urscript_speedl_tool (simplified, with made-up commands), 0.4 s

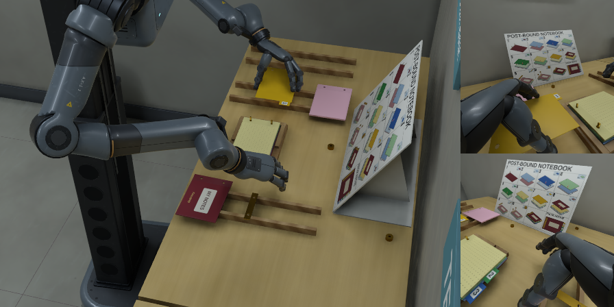R 50 1221 1271, 0 88 48, 100 4 -8, 96, tips 17 -12 122, 29 104 124, 6 106 125, -18 106 121. L 111 1208 1616, -4 83 -56, -95 14 28, 96, tips 18 13 122, 28 -97 125, 6 -106 125, -18 -102 121. Base. Camera 1288, -1 67 74, 100 2 0

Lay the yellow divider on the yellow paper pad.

right: speedl(in_tool([0.000, 0.000, 0.000, 0.00, 0.00, 0.00]), a=5)
right: rq_move(0)
right: set_thumb([0.000, 0.000, 0.000])
right: set_index([0.000, 0.000, 0.000])
right: set_middle([0.000, 0.000, 0.000])
right: set_ring([0.000, 0.000, 0.000])
left: speedl(in_tool([0.191, 0.018, 0.119, -0.01, -0.04, 0.03]), a=5)
left: rq_move(36)
left: set_thumb([0.000, 0.000, 0.000])
left: set_index([0.000, 0.000, 0.000])
left: set_middle([0.000, 0.000, 0.000])
left: set_ring([0.000, 0.000, 0.000])
set_base([0.000, 0.000, 0.000])
